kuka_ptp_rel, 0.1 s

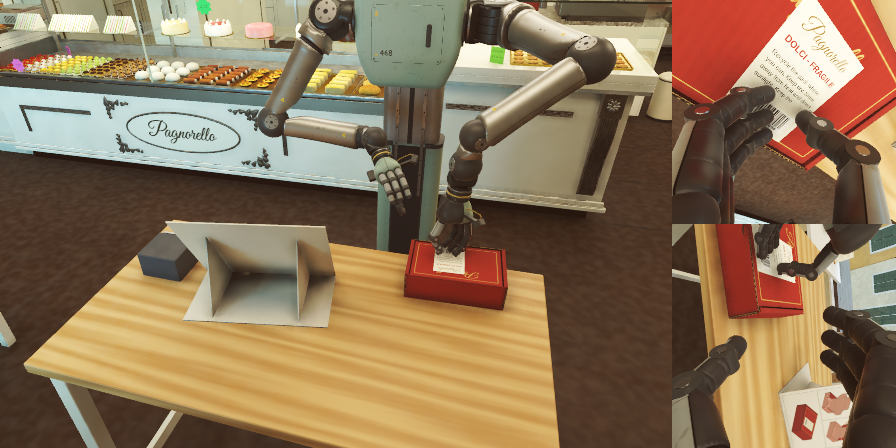R joints 29 31 -108 123 65 -42 31, 385 43 951, 75 48 -45, 52 -3 85, 69, tips 0 -45 145, 23 43 147, 0 43 147, -23 43 147. L joints 89 39 -122 107 -51 -12 -74, 481 179 892, 10 -10 -99, 66 -74 14, 19, tips 0 20 145, 23 -17 146, 0 -17 146, -23 -17 146. Torso joints 853. Base. Camera 1525 201 1642, -80 -24 -55, -27 96 -3

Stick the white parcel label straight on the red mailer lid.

R: PTP_REL {A1 -0.11, A2 -0.03, A3 -0.05, A4 0.05, A5 0.20, A6 0.11, A7 -0.23}
R: GRIP(70.1)
L: PTP_REL {A1 2.24, A2 1.25, A3 0.81, A4 2.51, A5 -2.13, A6 0.76, A7 1.33}
L: GRIP(26.5)
L: SET_thumb({thumb_x 0.0, thumb_y 3.6, thumb_z -0.1})
L: SET_index({index_x 0.0, index_y -5.4, index_z -0.1})
L: SET_middle({middle_x 0.0, middle_y -5.2, middle_z 0.9})
L: SET_ring({ring_x 0.0, ring_y -5.8, ring_z -0.1})
